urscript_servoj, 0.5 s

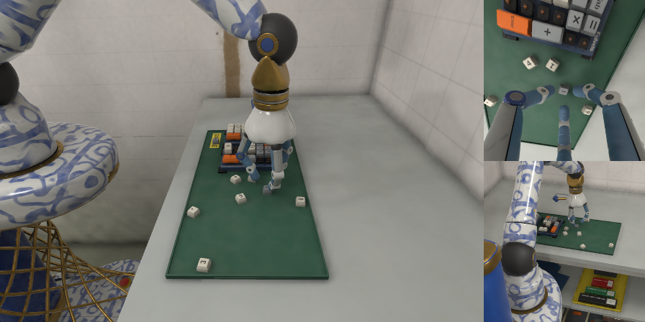R joints -8 43 -19 87 16 54 0, 584 -43 44, -1 -1 -100, 96 -28 -1, 34, tips 0 -25 147, 21 12 146, -22 13 146. Torso joints 497. Base. Camera 554 -497 372, -4 84 -54, 100 3 -3
servoj([-0.1480, 0.7504, -0.3393, 1.5104, 0.2782, 0.9366, 0.0078])
rq_move(194)
set_thumb([0.000, -0.025, 0.147])
set_index([0.021, 0.012, 0.146])
set_middle([-0.022, 0.013, 0.146])
set_torso([0.497])
set_base([0.000, 0.000, 0.0000])

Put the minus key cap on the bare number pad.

servoj([-0.1477, 0.7610, -0.3399, 1.5126, 0.2846, 0.9251, 0.0203])
rq_move(189)
set_thumb([0.000, -0.027, 0.147])
set_index([0.023, 0.013, 0.147])
set_middle([-0.023, 0.014, 0.147])
